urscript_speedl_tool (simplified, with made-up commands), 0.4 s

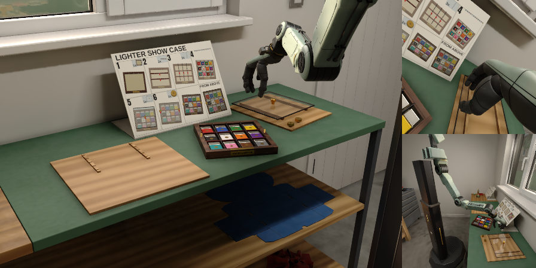R 206 519 1611, -6 100 -4, -50 0 86, 42, tips 20 23 149, 31 85 150, 8 84 150, -13 49 80. Base. Camera 629, 0 40 92, 100 -1 0

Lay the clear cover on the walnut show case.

speedl(in_tool([-0.198, 0.062, -0.003, -0.03, -0.12, 0.99]), a=5)
rq_move(190)
set_thumb([0.000, 0.005, -0.002])
set_index([0.000, -0.002, 0.000])
set_middle([0.000, -0.004, 0.000])
set_ring([0.000, -0.003, 0.002])
set_base([0.000, 0.000, 0.000])
